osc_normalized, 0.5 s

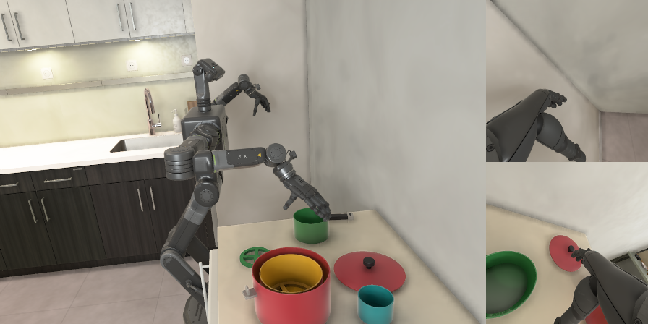R 370 -538 145, -2 -2 -100, 85 -52 -1, 96, tips 15 -30 113, 21 123 113, 4 123 114, -13 124 111, -28 118 92. L 244 549 272, 1 0 -100, -76 -65 0, 96, tips 15 12 123, 21 -106 124, 4 -106 125, -13 -107 122, -28 -104 102. Base. Camera 250 -1626 721, -6 94 -33, 100 4 -9

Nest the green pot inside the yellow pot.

[0.161, 0.570, -0.146, 0.021, -0.019, -0.040, -1.00, 0.000, 0.000, 0.000, 0.000, 0.000, 0.000, 0.000, 0.000, 0.000, 0.000, 0.000, 0.000, 0.000, 0.000, 0.000, 0.001, 0.004, -0.002, 0.000, 0.000, 0.000, -1.00, 0.000, 0.000, 0.000, 0.000, 0.000, 0.000, 0.000, 0.000, 0.000, 0.000, 0.000, 0.000, 0.000, 0.000, 0.000, 0.000, 0.000, 0.000]
